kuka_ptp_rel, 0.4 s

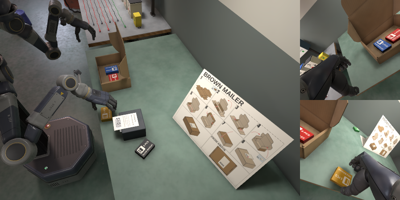R joints 75 61 -91 122 36 -80 50, 440 -253 69, 0 0 -100, 99 -12 0, 74, tips 15 3 125, 21 91 125, 4 91 125, -13 92 122, -28 93 108. L joints 41 32 -26 127 24 -115 4, 418 265 142, 0 0 -100, -100 0 0, 73, tips 15 -3 124, 21 -91 125, 4 -91 125, -13 -91 121, -27 -92 108. Torso joints 500. Base. Camera 483 -892 838, 19 61 -77, 95 -30 0

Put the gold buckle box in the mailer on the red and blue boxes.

R: PTP_REL {A1 1.18, A2 -1.98, A3 -2.95, A4 -0.94, A5 -2.92, A6 2.08, A7 -0.28}
R: GRIP(72.9)
R: SET_thumb({thumb_x 0.0, thumb_y 1.3, thumb_z 0.0})
R: SET_ring({ring_x 0.0, ring_y -2.8, ring_z 0.0})
R: SET_little({little_x 0.0, little_y -3.0, little_z 0.8})
L: GRIP(73.3)
